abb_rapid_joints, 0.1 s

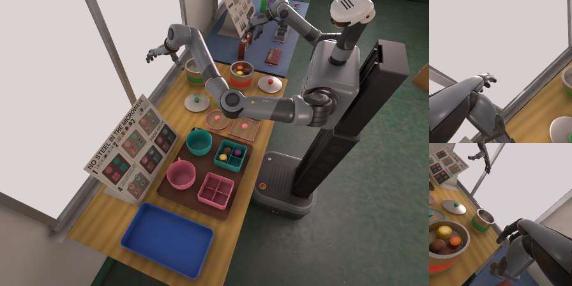R joints -16 52 35 130 76 -72 -8, 468 -420 236, 24 8 -97, 91 34 25, 26, tips 17 17 123, 26 76 125, 6 43 74, -13 41 66. L joints 80 31 -49 67 54 -78 36, 757 64 318, 0 -1 -100, -99 16 0, 96, tips 17 37 107, 32 -130 106, 6 -131 108, -21 -131 103. Torso joints 626. Base. Camera 234 858 1026, 19 -52 -83, -94 -33 -1
T_ROB_R: MoveAbsJ [-16.0,52.4,34.9,129.5,75.5,-72.0,-8.0], vmax, fine, tool0;
T_ROB_R: g_MoveTo 25.9;
T_ROB_R: Set_thumb [16.9,17.3,123.2];
T_ROB_R: Set_index [26.2,76.0,125.0];
T_ROB_R: Set_middle [5.6,43.3,74.4];
T_ROB_R: Set_ring [-13.1,40.6,66.5];
T_ROB_L: MoveAbsJ [80.2,31.3,-48.8,66.5,54.2,-77.6,36.4], vmax, fine, tool0;
T_ROB_L: g_MoveTo 96.0;
T_ROB_L: Set_thumb [17.2,36.8,106.6];
T_ROB_L: Set_index [31.8,-129.8,106.1];
T_ROB_L: Set_middle [5.6,-131.0,107.7];
T_ROB_L: Set_ring [-20.5,-130.7,103.4];
Set_torso [626.0];
Set_base [0.0,0.0,0.0];

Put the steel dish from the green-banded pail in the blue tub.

T_ROB_R: MoveAbsJ [-16.1,52.3,35.2,129.6,75.7,-72.1,-8.1], vmax, fine, tool0;
T_ROB_R: g_MoveTo 26.1;
T_ROB_R: Set_thumb [17.0,17.1,123.2];
T_ROB_R: Set_index [26.1,76.2,125.0];
T_ROB_R: Set_middle [5.6,43.4,74.2];
T_ROB_R: Set_ring [-13.2,40.6,66.6];
T_ROB_L: MoveAbsJ [80.1,31.4,-48.9,66.7,54.2,-77.7,36.4], vmax, fine, tool0;
T_ROB_L: Set_thumb [17.4,36.9,106.6];
T_ROB_L: Set_middle [5.6,-131.0,107.6];
T_ROB_L: Set_ring [-20.5,-130.2,103.9];
Set_base [4.4,-0.2,-6.6];
